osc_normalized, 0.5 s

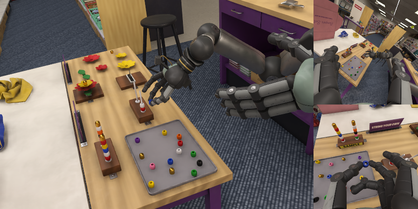R 720 -226 146, 74 17 -65, 27 -96 4, 12, tips 0 -15 144, 23 49 147, 0 14 149, -23 -22 98. L 475 172 433, 70 -70 -15, -60 -69 41, 126, tips 0 76 145, 23 -74 147, 0 -74 147, -23 -74 147. Base. Camera 571 630 668, 14 -84 -53, -99 -8 -12

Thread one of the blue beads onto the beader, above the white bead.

[0.346, -0.532, 0.102, -0.036, 0.147, -0.200, 1.00, 0.000, 0.000, 0.000, 0.000, 0.000, 0.000, 0.000, 0.000, 0.000, 0.000, 0.000, 0.000, 0.001, -0.002, 0.000, 0.000, 0.000, 0.000, -1.00, 0.000, 0.000, 0.000, 0.000, 0.000, 0.000, 0.000, 0.000, 0.000, 0.000, 0.000, 0.000, 0.000, 0.000, 0.000]
